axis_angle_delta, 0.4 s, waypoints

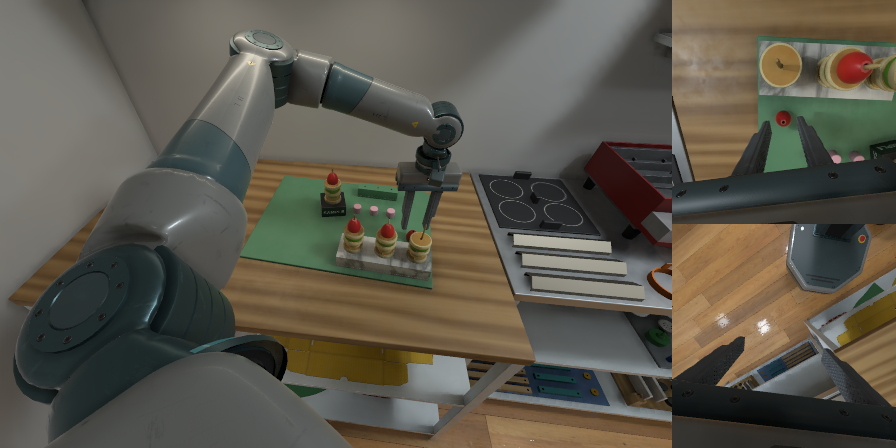R 463 -242 238, 0 0 -100, 0 100 0, 128. L 616 310 69, -1 0 -100, -72 69 0, 43. Base. Head 47 44. Camera 112 60 579, 49 53 -70, 73 -68 0

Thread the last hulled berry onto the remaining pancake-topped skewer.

right position: 0.0 0.0 0.0; rotation: 0.25 -0.97 -0.02 0.1
left position: 0.1 0.0 -4.6; rotation: -0.18 -0.98 -0.02 0.5
base: 0.0 0.0 0.0
head: -0.1 0.0
